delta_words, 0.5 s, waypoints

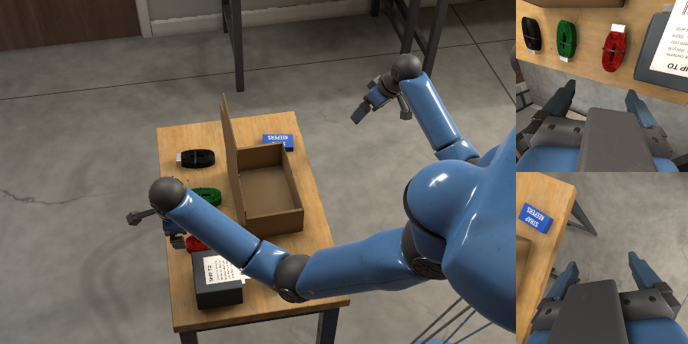R 292 1217 1314, -28 91 32, 75 0 66, 94. L -208 1218 919, -2 93 36, 10 36 -93, 94. Base. Camera 1351, -1 75 67, 100 1 0

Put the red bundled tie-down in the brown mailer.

R right 0 L right 20 down 24 away 29 tipnear 9 ccw 1 tipright 8 close 17 B500500500
